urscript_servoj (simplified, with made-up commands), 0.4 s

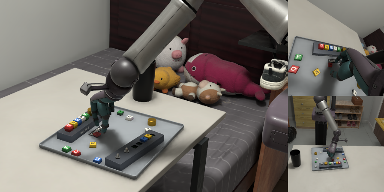R joints 1 63 31 88 82 -45 -65, 632 141 45, -1 0 -100, 91 -41 -1, 18, tips 15 24 124, 15 70 125, 7 44 74, -10 40 66, -21 39 60. Torso joints 812. Base. Camera -109 1058 675, 49 -77 -41, -83 -56 5
servoj([0.0220, 1.1014, 0.5496, 1.5369, 1.4266, -0.7894, -1.1352])
rq_move(208)
set_thumb([0.015, 0.024, 0.124])
set_index([0.015, 0.070, 0.125])
set_middle([0.007, 0.044, 0.074])
set_ring([-0.010, 0.040, 0.066])
set_little([-0.021, 0.039, 0.060])
set_torso([0.812])
set_base([0.000, 0.000, 0.0000])

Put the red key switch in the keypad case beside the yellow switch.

servoj([-0.0098, 1.1681, 0.5288, 1.4703, 1.4092, -0.8013, -1.0934])
set_thumb([0.015, 0.023, 0.124])
set_ring([-0.010, 0.040, 0.065])
